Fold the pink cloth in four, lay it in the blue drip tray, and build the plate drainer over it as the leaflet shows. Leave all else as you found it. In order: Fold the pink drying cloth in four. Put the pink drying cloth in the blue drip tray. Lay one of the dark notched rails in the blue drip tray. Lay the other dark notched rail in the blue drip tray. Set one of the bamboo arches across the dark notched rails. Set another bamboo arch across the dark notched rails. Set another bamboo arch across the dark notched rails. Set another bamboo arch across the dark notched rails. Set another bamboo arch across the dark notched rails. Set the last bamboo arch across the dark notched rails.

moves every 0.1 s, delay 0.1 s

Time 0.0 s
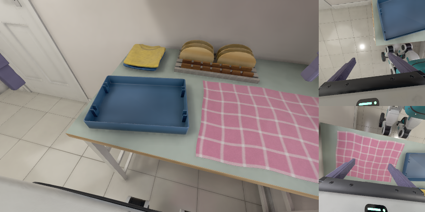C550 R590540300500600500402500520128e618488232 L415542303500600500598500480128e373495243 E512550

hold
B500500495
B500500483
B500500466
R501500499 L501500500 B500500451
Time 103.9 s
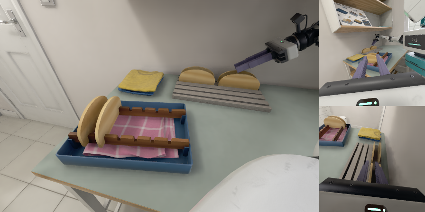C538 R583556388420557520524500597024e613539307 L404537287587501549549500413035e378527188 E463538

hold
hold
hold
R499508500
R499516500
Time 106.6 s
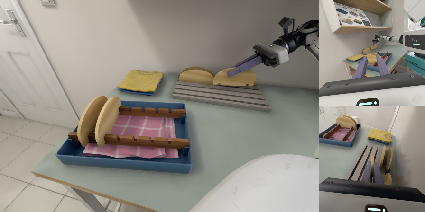C538 R567558377418557500500500600008e615540306 L404537287587501549549500413035e378527188 E463538

R462495471500482500500
R462495472500482500500
R461495472500482501500
R460494471500482501500
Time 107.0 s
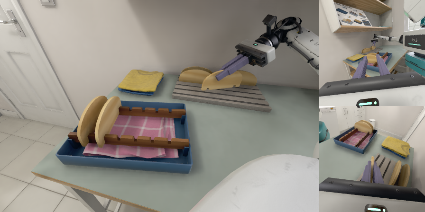C538 R550556365421557478473500596008e612538309 L404537288587501549549500413035e378527188 E463538

R460493471500482500500
R460492471500482500500
R459492471500482501500
R459492472500483501500e481485516
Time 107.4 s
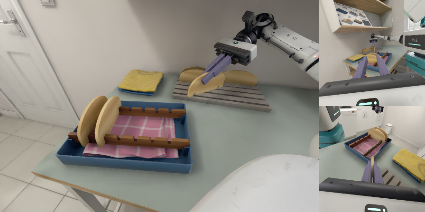C538 R532553352430557457448500585008e607535315 L404537288587501549549500413035e378527188 E463538

R460492472500483500500
R461492472500483500500
R460495472500482500500
R461496473500482500500
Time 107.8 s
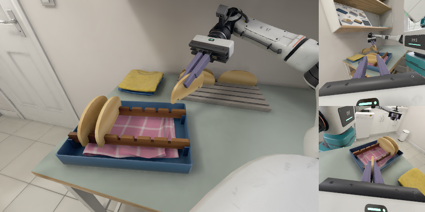C538 R514550339444557440427500568008e595527324 L404537288587501549549500413035e378527188 E463538

R462496474500483500500
R463497475500483501500e462486517
R463498475500483501500e459486515
R463499475500483500500e454489514
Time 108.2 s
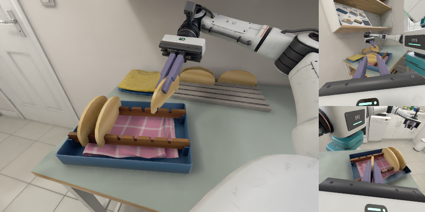C538 R497548327463557427411500545008e578521331 L404537288587501549549500413035e378527188 E463538

R464500475500483500500e452491511
R465500476500483500500
R468501478500484500500
R471505481500486500500
